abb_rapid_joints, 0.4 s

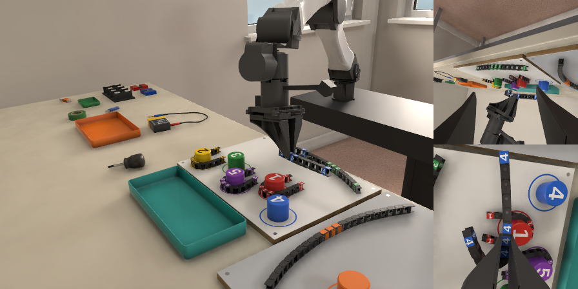R joints 24 47 60 61 83 113, 522 -33 84, 14 19 -97, 99 0 14, 10. L joints 22 -40 158 11 69 2, 265 148 107, 53 -61 -59, 60 76 -25, 75. Camera 982 477 392, -46 -80 -39, -85 52 -6
T_ROB_R: MoveAbsJ [23.6,47.0,59.9,61.5,83.4,113.4], vmax, fine, tool0;
T_ROB_R: g_MoveTo 9.6;
T_ROB_L: MoveAbsJ [22.2,-39.8,158.0,11.1,68.7,1.5], vmax, fine, tool0;
T_ROB_L: g_MoveTo 75.0;

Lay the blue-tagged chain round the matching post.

T_ROB_R: MoveAbsJ [26.1,50.8,53.5,58.2,85.8,115.9], vmax, fine, tool0;
T_ROB_R: g_MoveTo 6.6;
